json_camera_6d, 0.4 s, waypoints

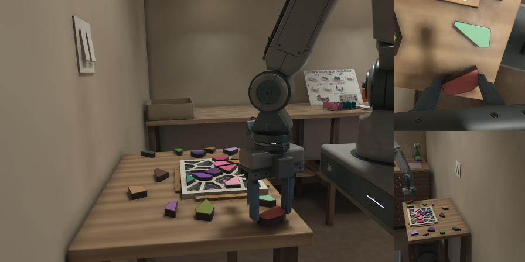R 139 149 558, 4 98 20, 94 -10 32, 60. Base. Camera 288, -3 -98 -20
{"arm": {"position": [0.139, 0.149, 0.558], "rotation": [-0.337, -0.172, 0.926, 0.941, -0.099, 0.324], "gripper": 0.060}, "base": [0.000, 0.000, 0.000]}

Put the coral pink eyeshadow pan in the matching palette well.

{"arm": {"position": [0.136, 0.115, 0.559], "rotation": [-0.463, -0.157, 0.872, 0.886, -0.122, 0.448], "gripper": 0.052}, "base": [0.000, 0.000, 0.000]}
